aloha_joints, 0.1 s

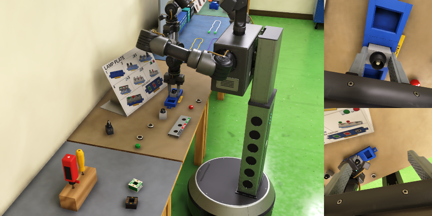R joints 150 1 -132 106 -35 48 -155, 451 -51 282, 0 0 -100, -14 -99 0, 110. L joints 106 10 -113 129 -65 0 123, 373 94 38, 0 1 -100, -99 -12 0, 39. Torso joints 666. Base. Camera -379 1968 1166, 35 -78 -52, -92 -40 0
[1.848, 0.167, -1.971, 2.247, -1.133, 0.003, 2.145, 0.35, 2.611, 0.011, -2.300, 1.847, -0.603, 0.832, -2.702, 1.00, 0.666, 0.000, 0.000, 0.000]

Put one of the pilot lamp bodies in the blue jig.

[1.846, 0.166, -1.973, 2.247, -1.133, 0.000, 2.142, 0.49, 2.612, 0.011, -2.300, 1.847, -0.603, 0.833, -2.703, 1.00, 0.666, 0.000, 0.000, 0.000]
